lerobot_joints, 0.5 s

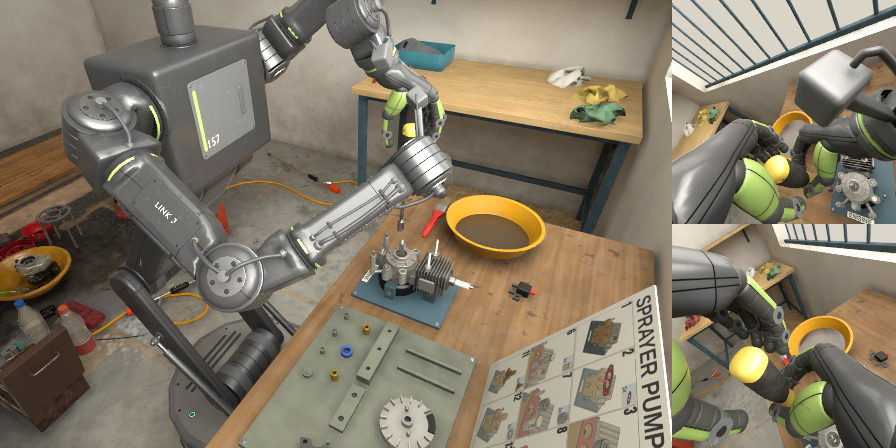R joints 61 13 -46 82 95 -79 32, 440 85 1072, -69 47 -55, 65 73 -20, 14, tips 15 31 124, 23 60 123, 8 61 124, -10 43 56, -22 42 51. L joints 131 19 -110 108 95 -93 118, 443 77 1142, -2 0 -100, -80 -60 2, 58, tips 15 -10 124, 21 -84 125, 4 -83 126, -13 -84 121, -28 -85 110. Torso joints 446. Base. Camera 645 -598 1476, -37 71 -60, 89 45 -2
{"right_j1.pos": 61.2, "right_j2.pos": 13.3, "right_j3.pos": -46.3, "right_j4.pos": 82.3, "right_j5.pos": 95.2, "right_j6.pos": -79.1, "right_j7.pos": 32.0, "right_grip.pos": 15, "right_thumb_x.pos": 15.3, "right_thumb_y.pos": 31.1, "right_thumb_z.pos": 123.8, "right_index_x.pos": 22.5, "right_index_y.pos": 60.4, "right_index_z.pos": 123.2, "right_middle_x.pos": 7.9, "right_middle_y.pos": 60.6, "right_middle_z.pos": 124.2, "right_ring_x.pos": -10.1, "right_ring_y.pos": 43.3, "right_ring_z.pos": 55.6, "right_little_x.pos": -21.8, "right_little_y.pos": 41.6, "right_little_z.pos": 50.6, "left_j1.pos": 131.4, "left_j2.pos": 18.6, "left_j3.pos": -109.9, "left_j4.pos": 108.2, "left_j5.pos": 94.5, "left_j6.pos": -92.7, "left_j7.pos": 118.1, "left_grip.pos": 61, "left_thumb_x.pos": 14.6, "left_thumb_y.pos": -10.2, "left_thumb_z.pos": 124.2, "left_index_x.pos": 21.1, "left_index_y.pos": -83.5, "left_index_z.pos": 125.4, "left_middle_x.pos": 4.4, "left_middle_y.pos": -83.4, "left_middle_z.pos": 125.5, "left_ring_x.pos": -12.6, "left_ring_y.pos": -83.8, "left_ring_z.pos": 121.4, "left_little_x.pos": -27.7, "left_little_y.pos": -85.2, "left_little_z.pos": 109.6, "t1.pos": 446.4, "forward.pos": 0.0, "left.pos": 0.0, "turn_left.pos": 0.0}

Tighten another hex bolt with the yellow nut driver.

{"right_j1.pos": 61.2, "right_j2.pos": 13.3, "right_j3.pos": -46.3, "right_j4.pos": 82.3, "right_j5.pos": 95.2, "right_j6.pos": -79.1, "right_j7.pos": 32.0, "right_grip.pos": 0, "right_thumb_x.pos": 16.4, "right_thumb_y.pos": 54.1, "right_thumb_z.pos": 115.6, "right_index_x.pos": 22.4, "right_index_y.pos": 55.2, "right_index_z.pos": 121.7, "right_middle_x.pos": 4.9, "right_middle_y.pos": 43.6, "right_middle_z.pos": 116.2, "right_ring_x.pos": -10.0, "right_ring_y.pos": 42.9, "right_ring_z.pos": 55.9, "right_little_x.pos": -21.4, "right_little_y.pos": 41.6, "right_little_z.pos": 50.6, "left_j1.pos": 131.4, "left_j2.pos": 18.6, "left_j3.pos": -109.9, "left_j4.pos": 108.2, "left_j5.pos": 94.6, "left_j6.pos": -92.7, "left_j7.pos": 118.1, "left_grip.pos": 47, "left_thumb_x.pos": 14.6, "left_thumb_y.pos": -17.3, "left_thumb_z.pos": 124.3, "left_index_x.pos": 21.1, "left_index_y.pos": -76.0, "left_index_z.pos": 125.4, "left_middle_x.pos": 4.4, "left_middle_y.pos": -75.9, "left_middle_z.pos": 125.6, "left_ring_x.pos": -12.6, "left_ring_y.pos": -76.3, "left_ring_z.pos": 121.4, "left_little_x.pos": -27.6, "left_little_y.pos": -80.3, "left_little_z.pos": 108.7, "t1.pos": 446.4, "forward.pos": 0.0, "left.pos": 0.0, "turn_left.pos": 0.0}
